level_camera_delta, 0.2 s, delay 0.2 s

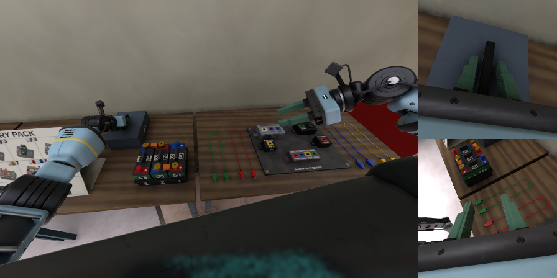R 227 279 334, -80 57 19, 22 -1 98, 44. L -458 499 571, -7 59 80, 100 -1 10, 30. Base. Camera 614, 0 75 66, 100 0 0

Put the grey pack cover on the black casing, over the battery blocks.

R500500500 L499512499500500500501 B500500500
